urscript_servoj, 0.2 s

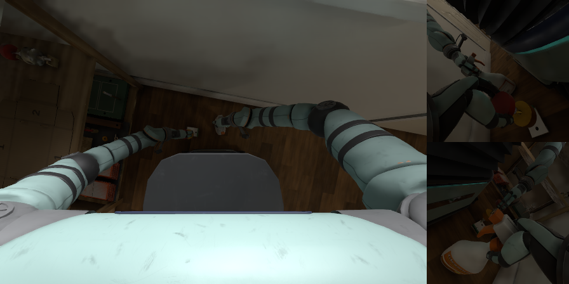R joints 61 23 -103 57 -36 4 69, 365 -41 216, 5 0 -100, -4 100 0, 20, tips 12 23 104, 22 54 105, 4 58 105. L joints 32 31 -62 55 -51 24 38, 313 151 190, 7 -10 -99, -11 99 -11, 44, tips 13 -11 104, 18 -68 105, 4 -68 105. Torso joints 23. Base. Head 0 62. Camera 286 1 1034, -1 0 -100, 0 -100 0
servoj([1.0675, 0.4063, -1.8003, 1.0033, -0.6356, 0.0702, 1.1992]) # right
rq_move(192) # right
set_thumb([0.012, 0.023, 0.104]) # right
set_index([0.022, 0.054, 0.105]) # right
set_middle([0.004, 0.058, 0.105]) # right
servoj([0.5543, 0.5418, -1.0804, 0.9566, -0.8965, 0.4218, 0.6631]) # left
rq_move(116) # left
set_thumb([0.013, -0.011, 0.104]) # left
set_index([0.018, -0.068, 0.105]) # left
set_middle([0.004, -0.068, 0.105]) # left
set_torso([0.023])
set_base([0.000, 0.000, 0.0000])
set_head([-0.0003, 1.0820])

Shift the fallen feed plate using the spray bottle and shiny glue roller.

servoj([1.0986, 0.4129, -1.8509, 1.0575, -0.5978, 0.0109, 1.2478]) # right
rq_move(240) # right
set_thumb([0.016, 0.054, 0.089]) # right
set_index([0.017, 0.034, 0.096]) # right
set_middle([0.004, 0.045, 0.100]) # right
servoj([0.5594, 0.5478, -1.0824, 0.9452, -0.9007, 0.4483, 0.6454]) # left
rq_move(165) # left
set_thumb([0.016, -0.049, 0.091]) # left
set_index([0.017, -0.044, 0.100]) # left
set_middle([0.005, -0.054, 0.102]) # left
